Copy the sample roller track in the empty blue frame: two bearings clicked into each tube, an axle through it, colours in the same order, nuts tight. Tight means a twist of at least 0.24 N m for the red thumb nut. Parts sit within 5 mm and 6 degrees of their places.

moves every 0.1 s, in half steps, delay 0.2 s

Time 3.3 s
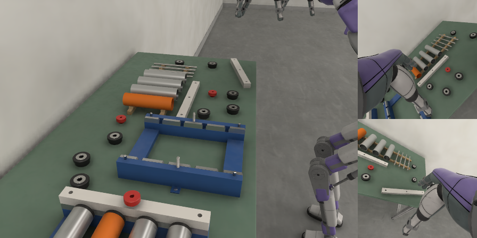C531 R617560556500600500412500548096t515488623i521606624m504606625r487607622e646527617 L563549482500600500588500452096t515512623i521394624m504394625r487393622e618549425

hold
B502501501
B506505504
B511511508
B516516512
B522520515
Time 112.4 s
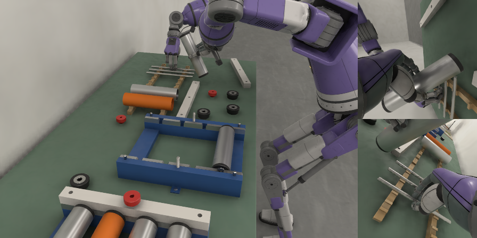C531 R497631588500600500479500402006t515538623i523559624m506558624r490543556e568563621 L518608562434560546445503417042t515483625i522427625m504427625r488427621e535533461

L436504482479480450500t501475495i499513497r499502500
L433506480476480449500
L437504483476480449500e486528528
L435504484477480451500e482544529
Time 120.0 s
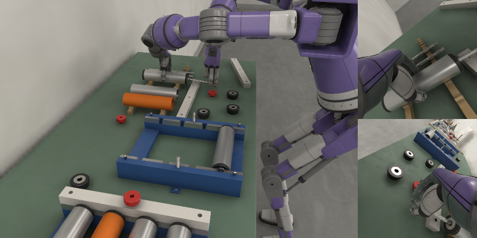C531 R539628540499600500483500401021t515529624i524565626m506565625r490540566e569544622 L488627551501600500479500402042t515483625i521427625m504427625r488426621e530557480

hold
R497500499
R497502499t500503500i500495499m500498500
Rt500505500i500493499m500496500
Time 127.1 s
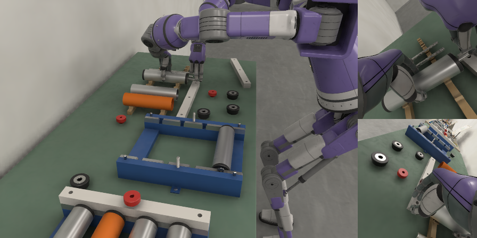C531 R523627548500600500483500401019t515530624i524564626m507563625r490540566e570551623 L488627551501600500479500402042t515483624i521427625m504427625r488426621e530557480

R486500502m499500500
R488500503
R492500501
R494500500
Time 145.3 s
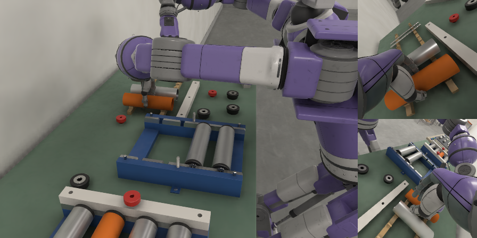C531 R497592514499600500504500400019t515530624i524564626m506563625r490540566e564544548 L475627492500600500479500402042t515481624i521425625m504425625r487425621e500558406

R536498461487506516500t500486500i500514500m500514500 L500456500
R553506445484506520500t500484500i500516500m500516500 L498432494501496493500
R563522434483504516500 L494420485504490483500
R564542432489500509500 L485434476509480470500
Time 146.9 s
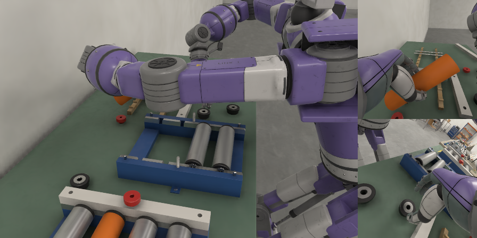C531 R526621483500600498510498401057t515511624i524583626m506583625r490540566e574554552 L469605479553580527525516404042t516482624i521425625m504425625r487425621e497565389

R500508500
R500518500
R500528500
R498530501
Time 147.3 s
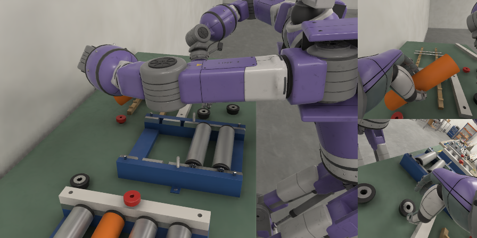C531 R526622483500600498510498401057t515511624i524583626m506583625r490540566e573554552 L469605478553580527525516404042t516482624i521425625m504425625r487425621e497564389

R500528500
R502526499t500502500i500497500m500498500
R500522500t500506500i500498500
R500516500t500502500
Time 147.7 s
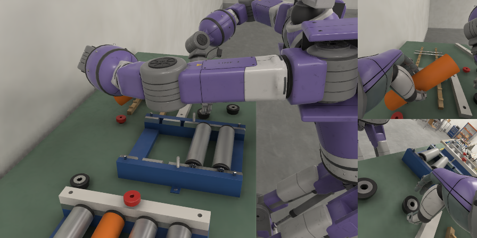C531 R526628483500600498510498401057t515511624i524583626m506583625r490540566e572556552 L469605479553580527525516404042t516482624i521425625m504425625r487425621e497564389

R500508500t500505500i500498500m500498500
Rt500499500i500499500m500499500
Lt500477495i500513498
hold
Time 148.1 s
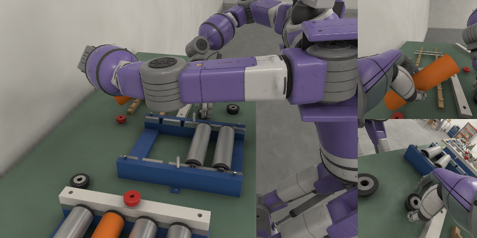C531 R526631483500600498510498401051t515515624i524581626m506581625r490540566e571557552 L469605479553580527525516404042t516482624i521425625m504425625r487425621e497564389

Rt500502500i500497500m500498500
Rt500505500i500495500m500495500
Ri500495500
Rt500504500i500495500m500495500
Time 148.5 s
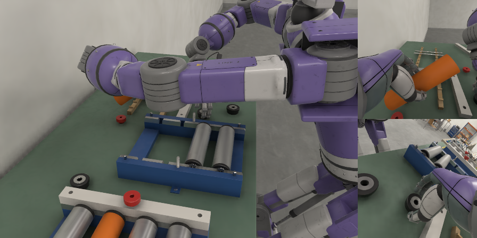C531 R526632483500600498510498401049t515515624i524578626m506579625r490540566e571557552 L469605479553580527525516404042t515482624i521425625m504425625r487425621e497564389

Rt500499500i500494500m501500500
Rt500506499i500497499m500498499
Rt501515498i499495499m500495499r500500497
Rt502522495i499492498m500491498
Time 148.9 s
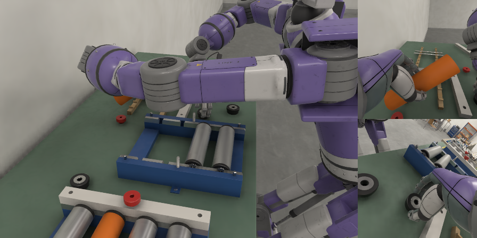C531 R526631483500600498510498401043t515517625i524574626m506576625r490540566e572557552 L469605479553580527525516404042t515482624i521425625m504425625r487425621e497564389

Rt501520496r500500497
Rt501520496i499489498m500489498r500500497
Rm500489497
Rr500500497
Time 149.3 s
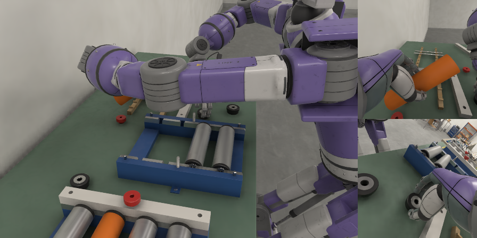C531 R526631483500600498510498401040t516520624i524574625m506575625r490540563e572557552 L469605479553580527525516404042t515482624i521425625m504425625r487425621e497564389

Rr500501497
R500496500 L499498498499498498500
R497480499 L494498492503492488500
R491458499500502500500r500501498 L489496479507484475500e503528477
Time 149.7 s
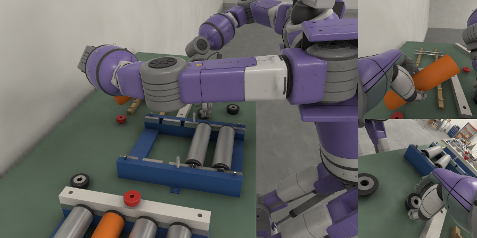C531 R526631483500600498510498401040t515519624i524573625m507575625r490541558e572557552 L469605479553580527525516404042t515482624i521425625m504425625r487425621e497564389

R474436496498508501500 L484498468511476465500e506544463
R455420491497512499500 L483500464513472458500e508550458
R439416489497516497500e472466490 L481502460513470453500e514554455
R429418486495520498500 L481506460514470451500e518552455
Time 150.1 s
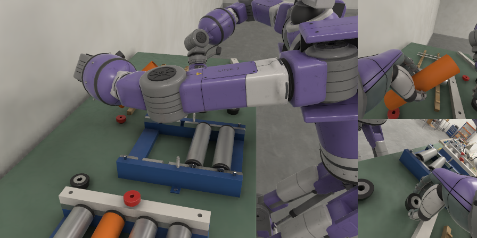C531 R522620482500600497506497400040t515519624i524573625m507575625r490542556e571553551 L467604474563566540541515410042t515482624i521425625m504425625r487425621e498573382

R420418486494522500500 L483508459514468451500e523554451
R418420485494522500500 L486514461514468451500e528558453
R415426484496524500500 L487522464513472458500e528556464
R412428483496526500500 L487534469510476463500
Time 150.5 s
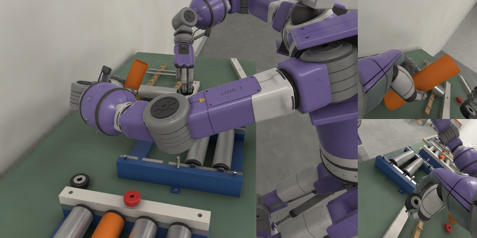C531 R508604480500600494494494400040t515519624i524573625m507575625r490542556e565547549 L463604467571540558562505422042t515482624i521425625m504425625r487425621e501581374

R408432482494526500500 L492544482507486475500
R406438483494526500500 L497544493504494490500
R406446483494526500500 L502532499
R403450482492526501500 L502520499e508516510
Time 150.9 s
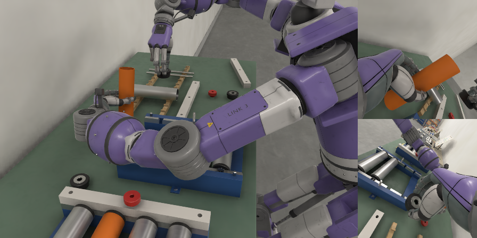C531 R486587475499599489473489404040t515519624i524573625m507575625r490542556e551540541 L461611461567516573574492434042t515482624i521425625m504425625r487425621e508593369

R410468482494526500500 L500508500
R421486483496524500500
R446512486496516502500
R471530488
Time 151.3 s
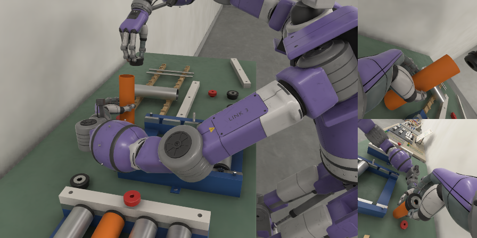C531 R466578471498599484455485412040t515519624i524573625m507575625r490542556e541537531 L461615461566515573575492434042t515482624i521425625m504425625r487425621e509595371

R490526496
R497510499501502502500
hold
hold
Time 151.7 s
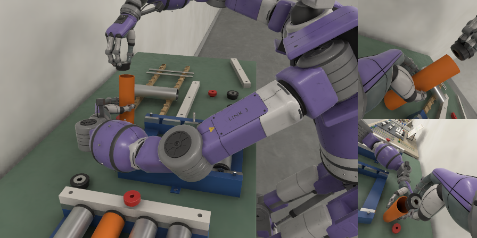C531 R460582470496598483451483415040t515519624i524573625m507575625r490542556e538539529 L461615461566515573575492434042t515482624i521425625m504425625r487425621e508595371

R507506497498500501500 L500500500
R514512492497500503500
R518514492
R516512491499500503500
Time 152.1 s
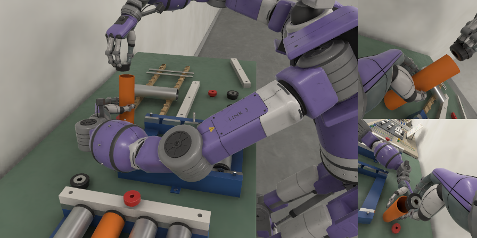C531 R460582469496598483450483415040t515519624i524573625m507575625r490542556e539539530 L461615461566515573575492434042t515482624i521425625m504425625r487425621e508595371

R508510494
R503510497
R499508498
R499506498
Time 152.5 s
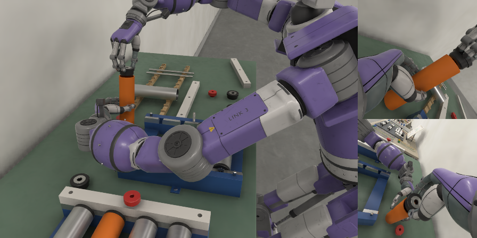C531 R463585467494598482450481415040t515519624i524573625m507575625r490542556e541540532 L461615461566515573575492434042t515482624i521425625m504425625r487425621e508595371

R499506498
R499508498t502521495r500501499
R499510498
R499510498
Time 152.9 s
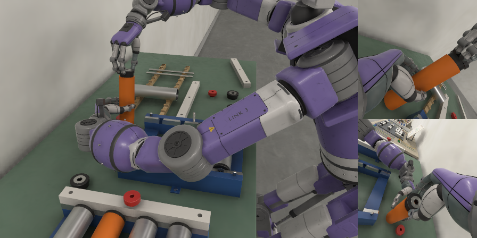C531 R463587467494598482451481415040t515519624i524573625m507575625r490542556e540541532 L461615461566515573575492434042t515482624i521425625m504425625r487425621e508595371

R501508497 Lt502476494i499513497r501504499
R502508499
R500504500
hold
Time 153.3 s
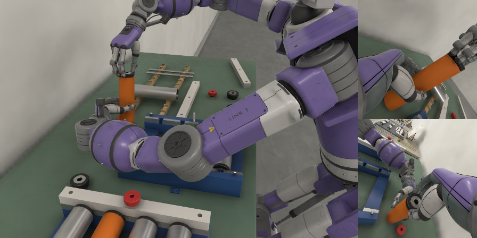C531 R463589466494598482451481415040t516519624i524573625m507575625r490543555e540542532 L461615461566515573575492434042t515482624i521426625m504425625r488425621e508595371

hold
R499510498t502525493i498487497m499488496r500500501
R499518498t504538487i497481495m499481494
R501522497t504542484i497478494m499479493
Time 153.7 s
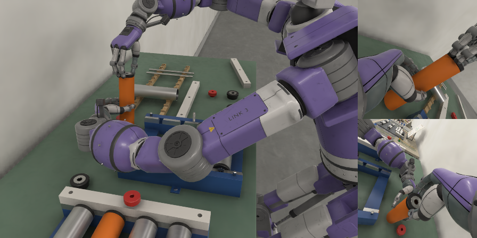C531 R463589467494598482451481415040t516519624i524573625m507575625r490543555e540542532 L461615461566515573575492434042t515482624i521426625m504425625r488425621e508595371

R501528497t504543483m499478492
R499530498i498477494
R499532498m500479493
hold
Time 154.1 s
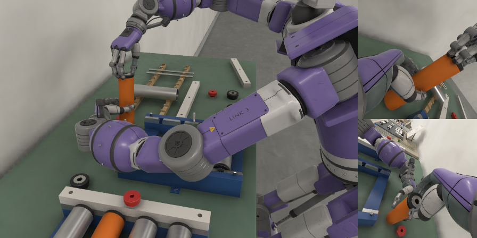C531 R463590466493598481451480415038t516521624i523573625m505575625r490543556e540543532 L461615461566515573575492434042t514482624i521425625m504425625r488425621e508595371

hold
R502520504
R502510506
R502502504 Lt503477495r500503500
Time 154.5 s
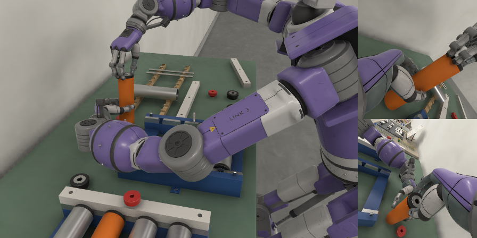C531 R463590466493598481451480415038t516521624i524573625m506575625r490543556e540543532 L461615461566515573575492434042t514482624i521426625m504425625r488425621e508595371

R502494504
R502490504
R501488502
R500490500
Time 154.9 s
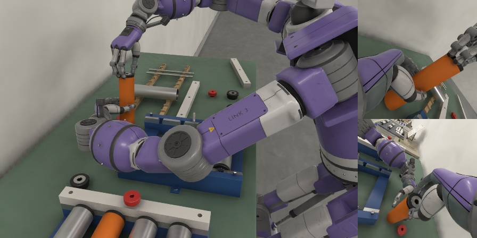C531 R463589467494598482451481415038t516520624i524573625m506575625r490543556e540542532 L461615461567515573575492434042t515482624i521426625m504425625r488425621e508595371

R500492500
hold
hold
R500500500
R500506500t503533489i498483496m500484495
